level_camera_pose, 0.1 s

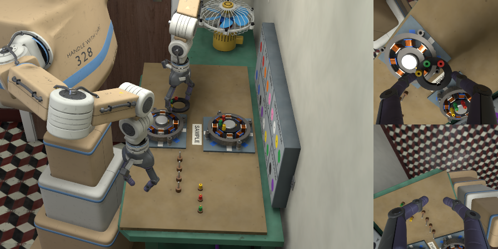R -103 1063 941, 0 100 0, -91 0 43, 30, tips 0 -23 146, 0 23 146. L 7 1108 1371, 1 100 0, 69 -1 72, 71, tips 0 40 146, 0 -48 147. Base. Camera 2049, 2 66 75, 100 -3 0
R474766485500600500409500543030t500500500i500500500 L502777593501600500569499572071t500500500i500500500 B500500500

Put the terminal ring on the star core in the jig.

Rt500499500i500501500 L492779586500600500550500587057t500492500i500513500
